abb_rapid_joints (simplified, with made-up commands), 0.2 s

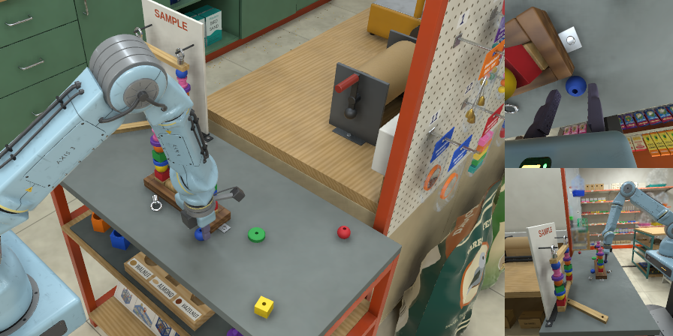R joints 26 46 14 120 -48 16 -149, 498 -116 35, 9 -2 -100, -15 -99 1, 44. Torso joints 576. Camera -66 -765 963, 57 51 -65, 68 -73 2
MoveAbsJ [25.9,45.7,14.1,119.8,-48.2,16.2,-149.3], v10, fine, tool0;
g_MoveTo 44.0;
Set_torso [575.6];

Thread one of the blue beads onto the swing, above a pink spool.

MoveAbsJ [24.0,47.5,11.9,119.5,-48.7,13.7,-147.1], v80, fine, tool0;
